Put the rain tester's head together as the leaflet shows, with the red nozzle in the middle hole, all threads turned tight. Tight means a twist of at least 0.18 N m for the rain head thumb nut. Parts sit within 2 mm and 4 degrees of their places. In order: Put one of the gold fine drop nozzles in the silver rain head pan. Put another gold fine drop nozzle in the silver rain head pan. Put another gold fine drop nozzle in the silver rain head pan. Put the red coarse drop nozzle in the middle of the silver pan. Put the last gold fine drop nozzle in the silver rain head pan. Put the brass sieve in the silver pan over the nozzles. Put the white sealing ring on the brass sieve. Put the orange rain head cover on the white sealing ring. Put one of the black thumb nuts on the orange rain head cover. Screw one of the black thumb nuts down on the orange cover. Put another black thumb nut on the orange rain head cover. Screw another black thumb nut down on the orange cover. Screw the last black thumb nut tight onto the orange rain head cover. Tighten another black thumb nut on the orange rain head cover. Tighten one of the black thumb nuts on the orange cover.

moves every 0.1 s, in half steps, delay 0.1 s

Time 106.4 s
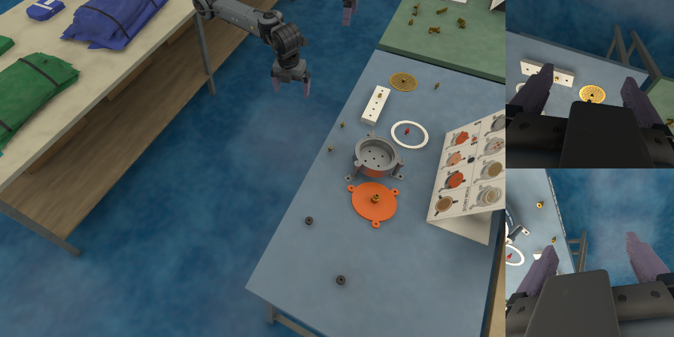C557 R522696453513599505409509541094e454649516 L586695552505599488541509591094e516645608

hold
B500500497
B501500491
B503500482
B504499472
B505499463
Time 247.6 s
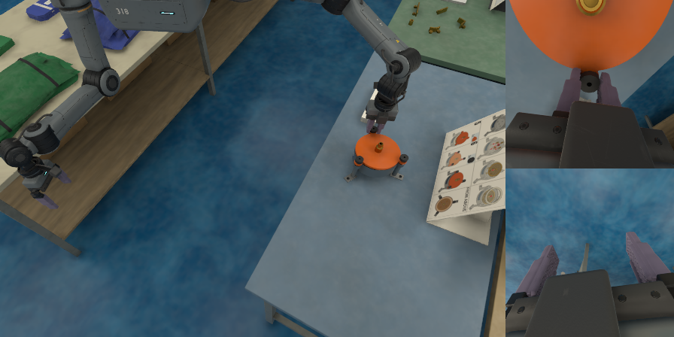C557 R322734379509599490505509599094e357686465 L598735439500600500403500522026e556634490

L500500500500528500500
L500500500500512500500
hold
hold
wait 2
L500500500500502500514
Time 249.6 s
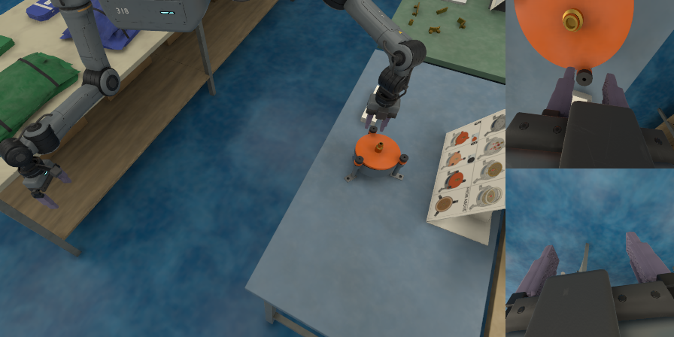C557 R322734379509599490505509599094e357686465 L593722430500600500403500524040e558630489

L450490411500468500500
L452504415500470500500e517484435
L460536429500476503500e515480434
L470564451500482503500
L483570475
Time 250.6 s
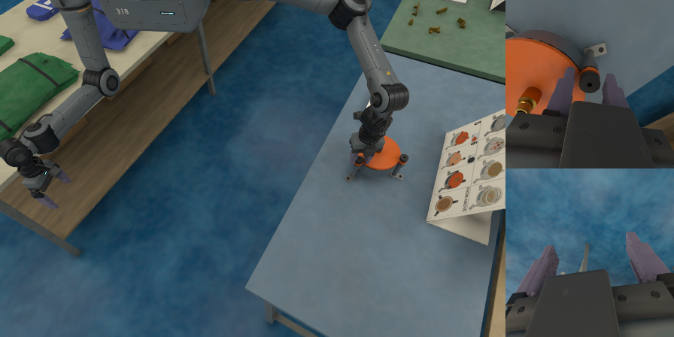C557 R322734379509599490506509599094e357686465 L579735406500600500400500496040e560632468

L500500500
hold
hold
hold
hold
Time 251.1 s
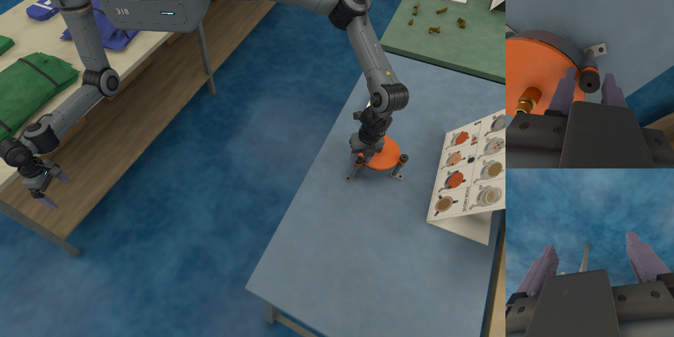C557 R322734379509599490506509599094e357686465 L579735406500600500400500495027e560632468

hold
hold
L500500500500540500493
L500500500500580500500
L500500500500592500500
L500500500500592500504
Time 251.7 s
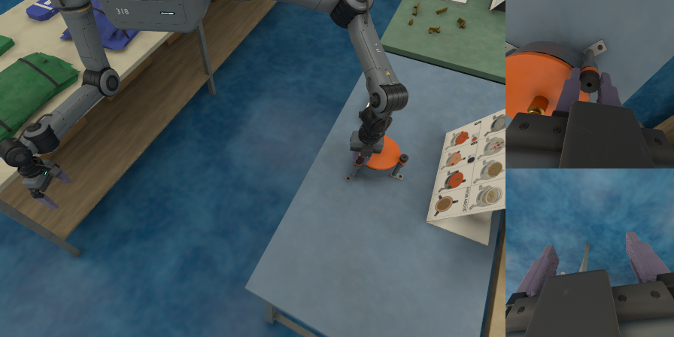C557 R322734379509599490505509599094e357686465 L579735406500600500409500542027e561627466

L500500500500594500500
L500500500500594500500
L500500500500594500500e504476484
L500500500500594500504e501488493
L500500500500596500500e501492493
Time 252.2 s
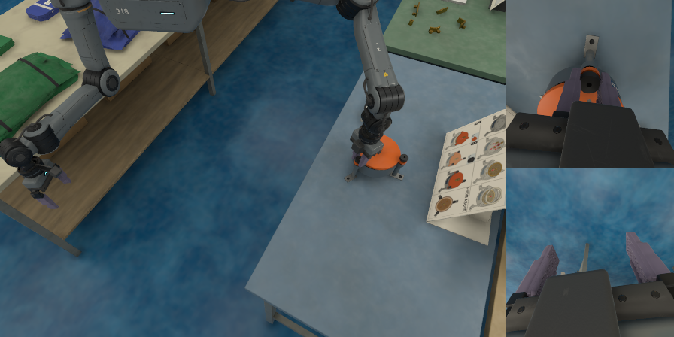C557 R322734379509599490506509599094e357686465 L579735406500600500467500594026e563620462

L500500500500594500504e500498497
L500500500500576500500
L500500500500552500500e500498500
L500500500500528500500
L500500500500510500500
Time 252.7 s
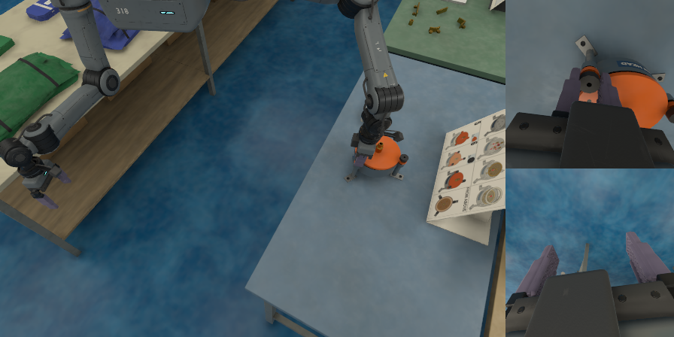C557 R322734379509599490505509599094e357686465 L579735406499600500534500594026e563620462

L500500500500502500504
hold
hold
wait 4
L500500500500538500500e500504500
L500500500500576500500e500500497
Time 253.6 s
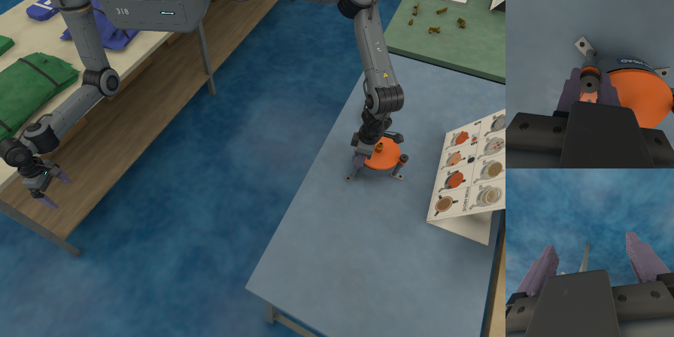C557 R322734379509599490506509599094e357686465 L579735406500600500545500589026e563620462

L500500500500592500500e500498497
L500500500500592500504e500502500
L500500500500574500500
L500500500500552500500e500498500
L500500500500530500500
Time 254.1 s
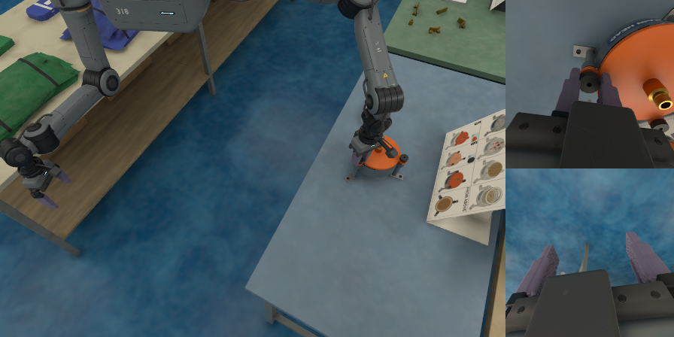C557 R322734379509599490506509599094e357686465 L579735406500600501593500538027e563620462

hold
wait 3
L500500500500500500514
hold
hold
hold
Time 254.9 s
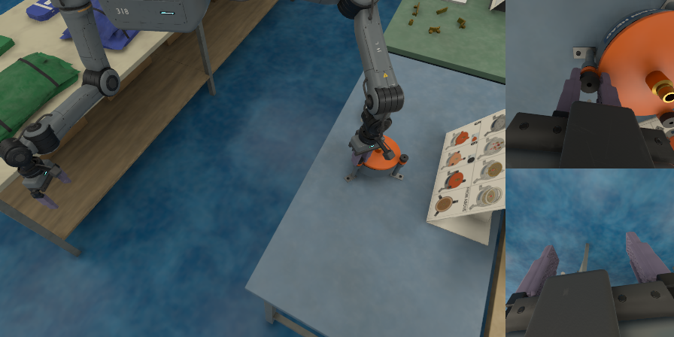C557 R322734379509599490506509599094e357686465 L579735406500600501594500533036e563620462

hold
hold
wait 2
L503472497500494500500e499512524
L510446499500484500500e496530544
L535446504500454500500e494530534
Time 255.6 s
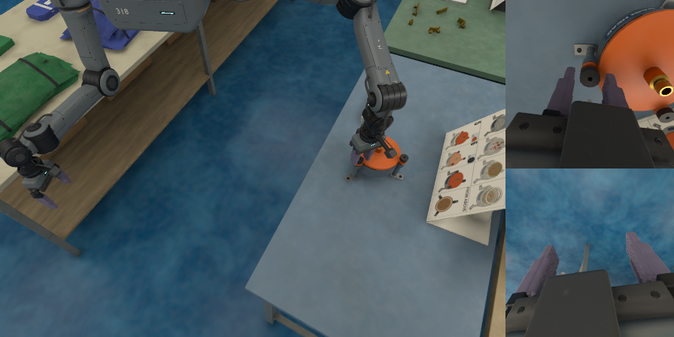C557 R322734379509599490506509599094e357686465 L580729406500600500592500539040e563623467

L557456503500420500500e497514508
L565472500500406500500e500500486
L565484500500404500500
L565494503501402499500
L564498501501406499500
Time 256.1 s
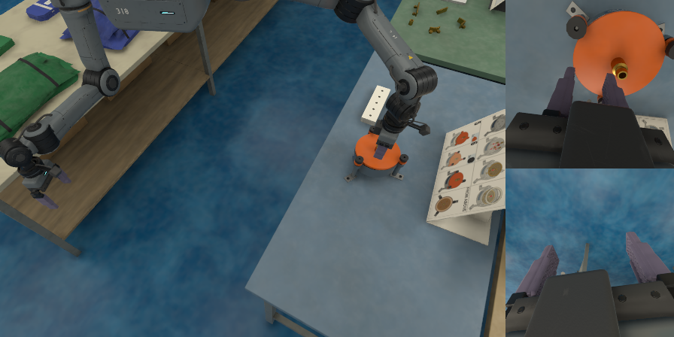C557 R322734379509599490506509599094e357686465 L599722407500600500521500598040e562625463

L552498499500424500500
L541502499500440500500e496492465
L534506500500448500500e499488462
L534504500501456499500e493498465
L523504500501470499500e491508475
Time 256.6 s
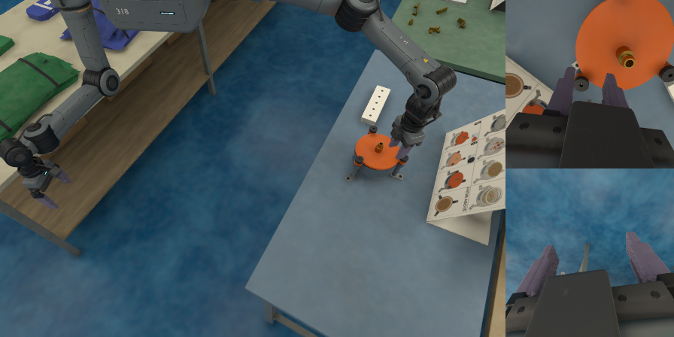C557 R322734379509599490505509599094e357687465 L609723407499600500471500596040e561624453

L511506500500484500500
L507508501500490500500
L508506500500490500500
L508506500500488500500
L507506499500488500500
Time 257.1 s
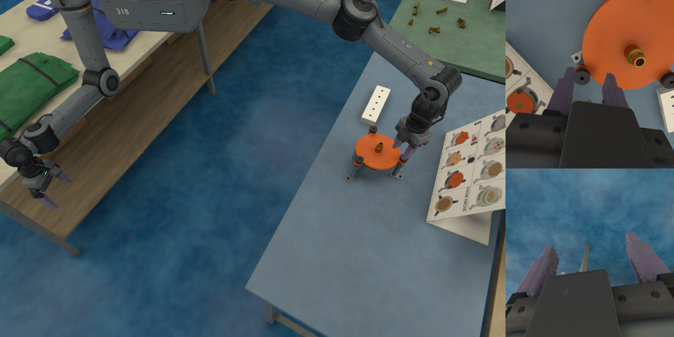C557 R322734379509599490506509599094e357686465 L612725407499600500457500590040e559627448

L508506500501490499500
L508506500500490500500
L507508501500488500500
L507506501500488500500
L504506499500488500500
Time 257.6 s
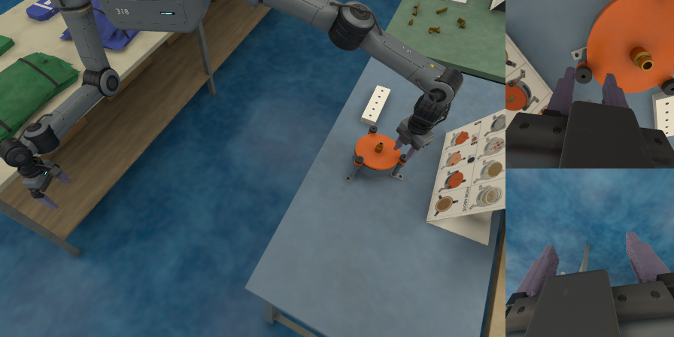C557 R322734379509599490506509599094e357686465 L614726407499600500448500585040e556630441

L503510497500488500500
L508506500500490500500
Re500498500 L513502499500490500500e493494479
L514502500501488499500e493486482
L511506497500488500500e496488490
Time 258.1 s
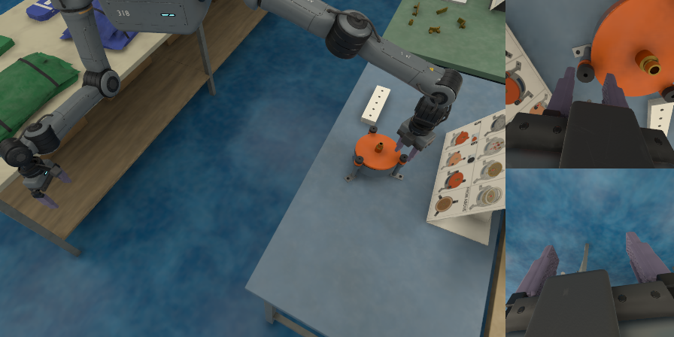C557 R322734379509599490506510599094e357686465 L617727405502600498440502580040e554630435

L503532508504488504500e490512487
L506546514503490503500e482530484
L501548507503494503460
L500526503
hold
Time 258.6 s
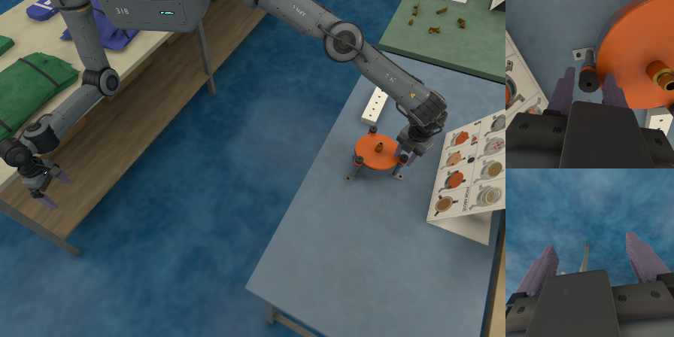C557 R322734379509599490506509599094e357686465 L617735406499600500435499576040e550635433

hold
hold
hold
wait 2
L500500500500544500504
L500500500500590500500
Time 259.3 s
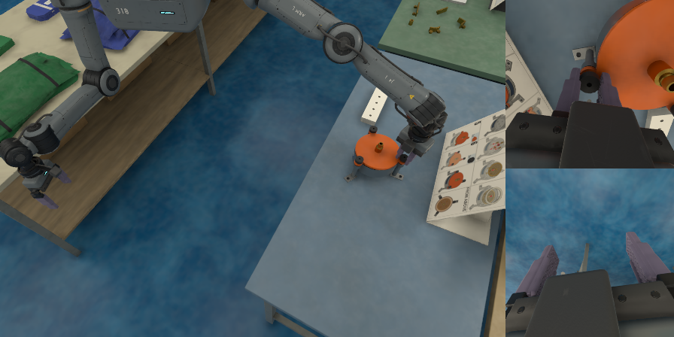C557 R322734379509599490506509599094e357686465 L617735407499600500439500579027e551634433

L500500500500604500500
L500500500500604500500
L500500500500602500500
L500500500500604500500
L500500500500604500500
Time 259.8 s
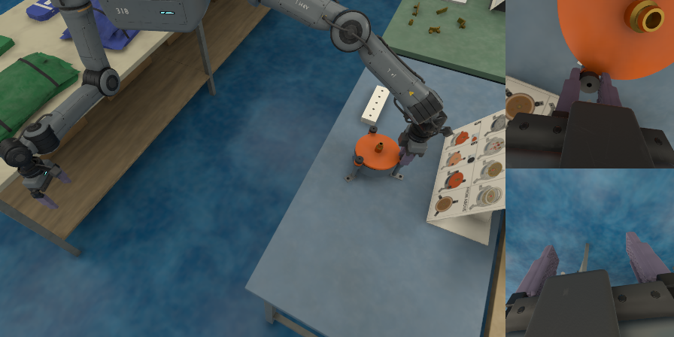C557 R322734379509599490506509599094e357686465 L617735407500600500533500594027e555627437

L500500500500604500500
L500500500500604500500
L500500500500600500500
L500500500500578500500
L500500500500552500500
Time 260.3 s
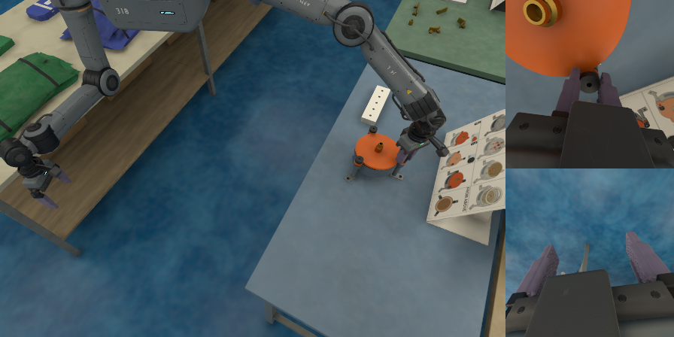C557 R322734379509599490506509599094e357686465 L617735407500600500597500526027e556624437

L500500500500528500500
hold
hold
L500500500500538500500
L500500500500578500500
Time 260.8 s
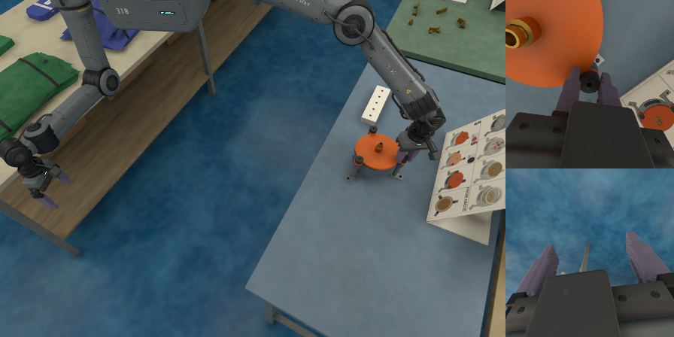C557 R322734379509599490506509599094e357686465 L617735407500600500600500504027e557623437

L500500500500590500500
L500500500500586500500e500506503
L500500500500572500500
L501500501500552500500
L500500500500528500500
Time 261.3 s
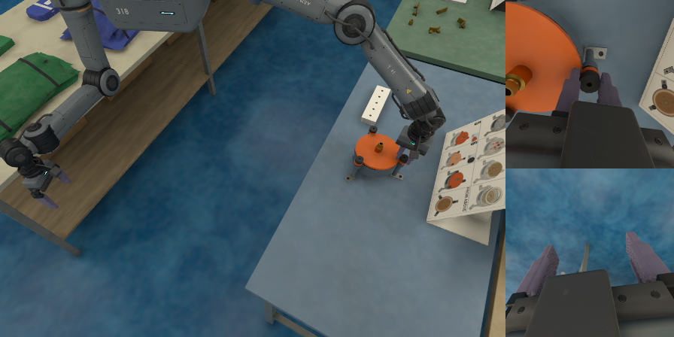C557 R322734379509599490505509599094e357686465 L617735407500600500573500432026e557623437

hold
L500500500500500500504
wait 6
L500500500500500500515
hold
hold
hold
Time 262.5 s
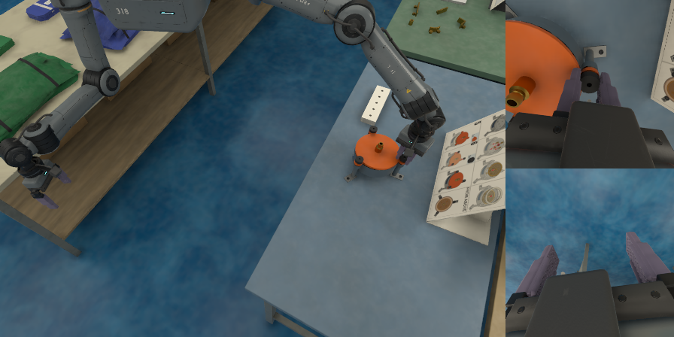C557 R322734379509599490506509599094e357686465 L617735407500600500570500429025e557623437

hold
hold
hold
hold
L500474500
L494448503499496499506
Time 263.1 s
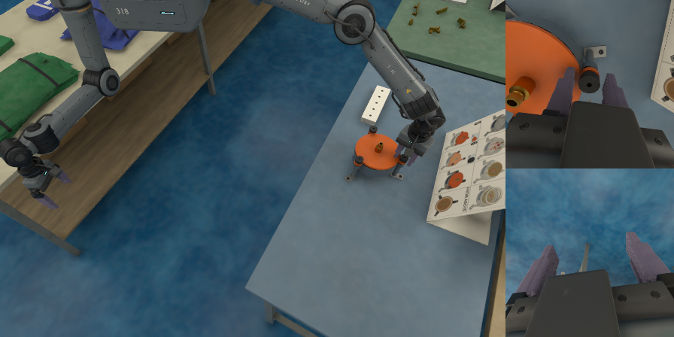C557 R322734379509599490506509599094e357686465 L617733407500600500570500429040e557621438

L476440516497488494500
L453444524496480493513
L438452528493476490500e526440619
L431462533490472487516
L428470533489470489500
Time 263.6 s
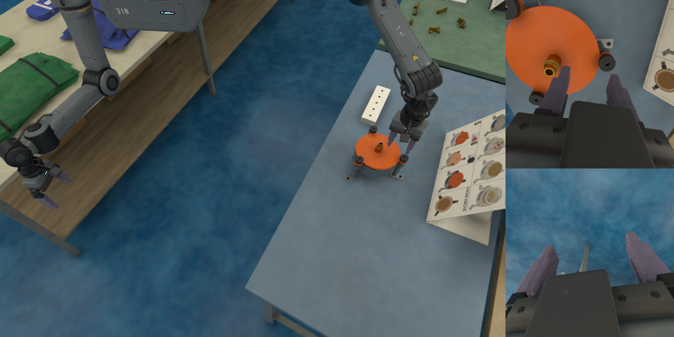C557 R322734379509599490506509599094e357685465 L606719412509599495581490442060e565603466

L425478533487470490507
L425478533484470490500
L424478534484470490507
L422476535484470490500
L422476535484470490506e480484568
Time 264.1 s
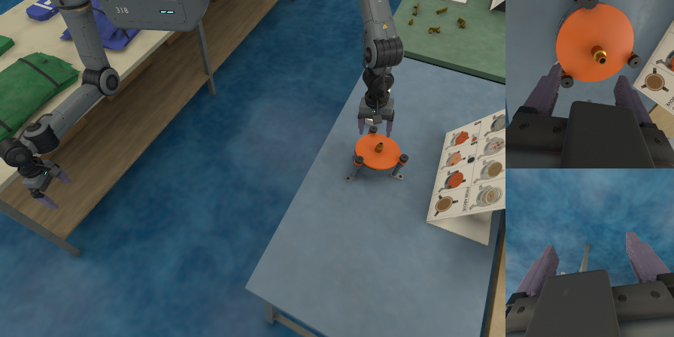C557 R322734379509599490506509599094e357686465 L586712421523596487592474470074e562596489

L429478534484474493500e480490559
L441482528486480494500e482492550
L463488517490488496500e489496528
hold
hold
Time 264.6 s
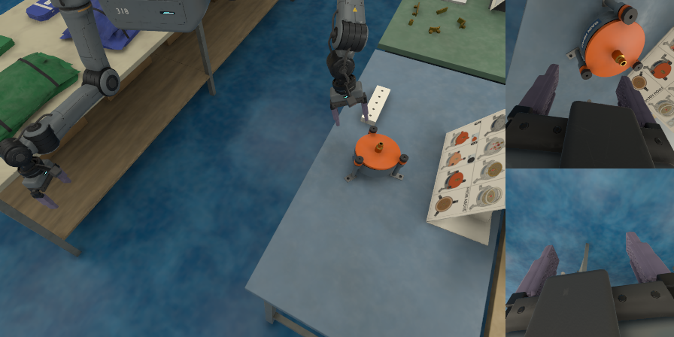C557 R322734379509599490506509599094e357686465 L571708429532593480594466492080e558594500

L500500500
hold
hold
hold
hold
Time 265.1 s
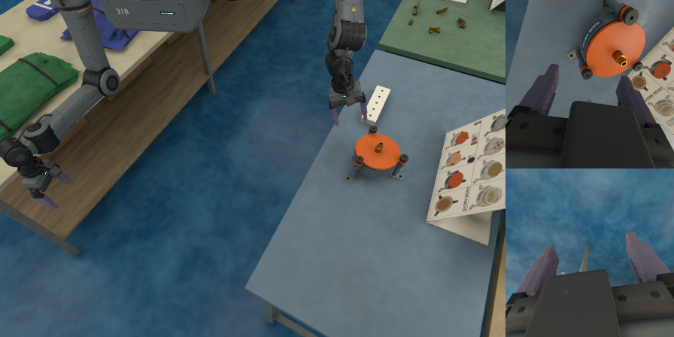C557 R322734379509599490506509599094e357686465 L571708429532593480594466491080e558594500

hold
hold
hold
hold
hold
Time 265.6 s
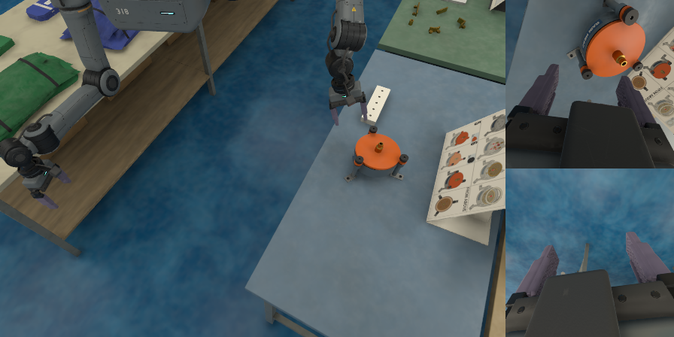C557 R322734379509599490506509599094e357686465 L571708429532593480594466491080e558594500

done
